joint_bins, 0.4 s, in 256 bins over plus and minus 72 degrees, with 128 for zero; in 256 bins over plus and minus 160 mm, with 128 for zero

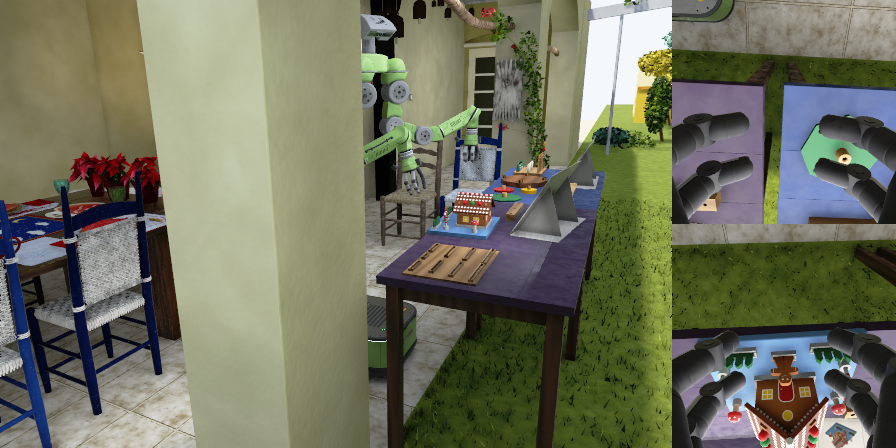R joints -42 -52 47 119 127 123 88, 293 -64 959, 30 4 -95, 1 100 4, 66, tips 18 -41 147, 18 41 147, -18 41 147, -18 -40 147. L joints 44 -7 66 54 118 151 -16, 397 502 998, 0 0 -100, 0 100 0, 46, tips 18 31 131, 18 -31 131, -18 -30 131, -18 31 131. Torso joints 796. Base. Camera 1033 -2223 1447, -46 85 -27, 88 47 -4

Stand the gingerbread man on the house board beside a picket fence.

129 128 128 128 128 128 127 133 128 128 128 128 128 128 128 128 128 128 128 128 128 129 128 128 128 128 128 93 128 128 128 128 128 128 128 128 128 128 128 128 128 128 128 128
